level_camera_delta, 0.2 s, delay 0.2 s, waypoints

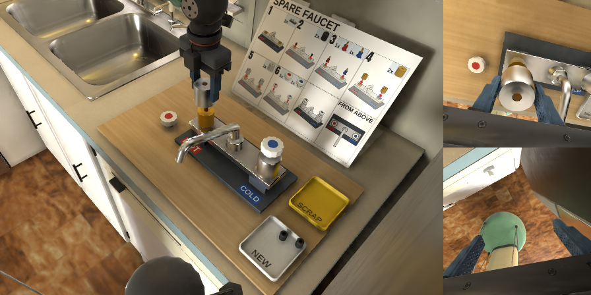R -51 594 112, 0 100 0, 53 0 -85, 110. L -22 481 592, 0 100 0, 70 0 -71, 51. Base. Camera 1575, 2 75 66, 100 -3 0

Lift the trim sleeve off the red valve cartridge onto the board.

R500500500 L452517451500501500489 B500500500
